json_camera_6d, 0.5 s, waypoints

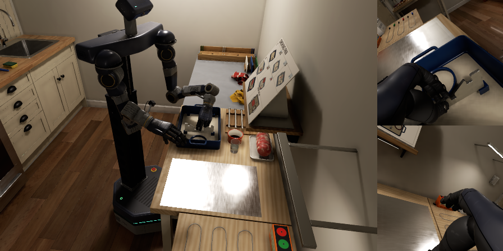R -59 69 1188, 50 76 42, 74 -13 -66, 96, tips 15 -12 123, 21 106 124, 4 106 125, -13 107 122, -28 104 102. L 61 15 1563, -21 82 53, 14 -51 85, 0, tips 15 -38 124, 24 -53 124, 6 -52 125, -10 -43 56, -22 -42 51. Base. Camera 961, 1 -82 -57
{"right": {"position": [-0.059, 0.069, 1.188], "rotation": [0.448, -0.642, 0.623, 0.739, -0.128, -0.662], "gripper": 0.096, "thumb": [0.015, -0.012, 0.123], "index": [0.021, 0.106, 0.124], "middle": [0.004, 0.106, 0.125], "ring": [-0.013, 0.107, 0.122], "little": [-0.028, 0.104, 0.102]}, "left": {"position": [0.061, 0.015, 1.563], "rotation": [-0.966, -0.257, 0.011, 0.145, -0.509, 0.849], "gripper": 0.000, "thumb": [0.015, -0.038, 0.124], "index": [0.024, -0.053, 0.124], "middle": [0.006, -0.052, 0.125], "ring": [-0.010, -0.043, 0.056], "little": [-0.022, -0.042, 0.051]}, "base": [0.000, 0.000, 0.000]}

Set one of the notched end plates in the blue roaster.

{"right": {"position": [-0.059, 0.069, 1.188], "rotation": [0.448, -0.641, 0.623, 0.739, -0.128, -0.662], "gripper": 0.096, "thumb": [0.015, -0.012, 0.123], "index": [0.021, 0.106, 0.124], "middle": [0.004, 0.106, 0.125], "ring": [-0.013, 0.107, 0.122], "little": [-0.028, 0.104, 0.102]}, "left": {"position": [0.061, 0.023, 1.569], "rotation": [-0.966, -0.257, 0.011, 0.145, -0.509, 0.848], "gripper": 0.000, "thumb": [0.015, -0.051, 0.119], "index": [0.023, -0.049, 0.123], "middle": [0.005, -0.045, 0.121], "ring": [-0.010, -0.043, 0.056], "little": [-0.021, -0.041, 0.052]}, "base": [0.000, 0.000, 0.000]}
